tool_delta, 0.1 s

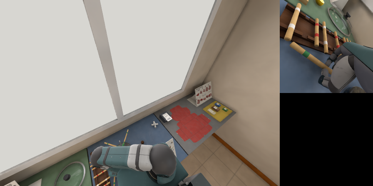R -234 1156 138, 0 100 8, -100 0 2, 1, tips 18 35 106, 19 58 108, 7 44 67. Base. Camera 1166, 0 67 74, 100 0 0

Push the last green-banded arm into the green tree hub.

R499500491500500500499t500503499i501497499m500500497 B500500500
